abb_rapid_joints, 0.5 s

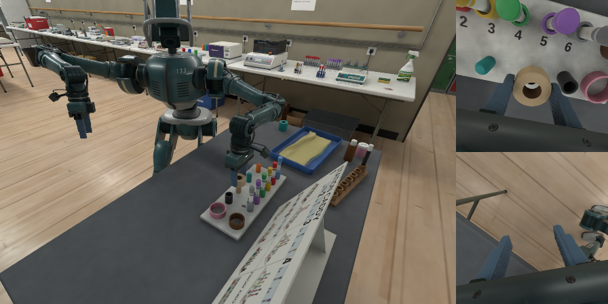R joints 127 57 -117 117 -79 79 -54, 427 -243 913, 18 0 -98, -92 -35 -17, 60. L joints 73 54 -66 84 79 -98 88, 512 352 812, 0 0 -100, 87 -49 0, 49. Torso joints 257. Base. Camera 1140 371 1333, -83 -8 -55, -10 99 1
T_ROB_R: MoveAbsJ [126.9,56.7,-117.2,117.3,-79.1,79.5,-54.4], vmax, fine, tool0;
T_ROB_R: g_MoveTo 60.1;
T_ROB_L: MoveAbsJ [72.6,54.5,-66.4,84.5,79.1,-98.1,87.7], vmax, fine, tool0;
T_ROB_L: g_MoveTo 49.5;
Set_torso [256.9];
Set_base [0.0,0.0,0.0];

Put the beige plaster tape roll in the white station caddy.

T_ROB_L: MoveAbsJ [71.0,54.4,-66.8,84.3,78.4,-96.4,87.5], vmax, fine, tool0;
T_ROB_L: g_MoveTo 47.6;
